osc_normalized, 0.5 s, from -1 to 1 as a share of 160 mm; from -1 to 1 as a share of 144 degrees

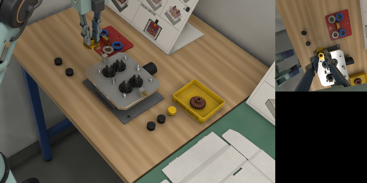R 478 217 157, 1 2 -100, 100 9 1, 19. Base. Camera 56 -583 939, 40 52 -75, 83 -56 6

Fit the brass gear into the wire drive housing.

[0.008, -0.725, -0.099, -0.002, -0.001, -0.010, 0.87, 0.000, 0.000, 0.000]
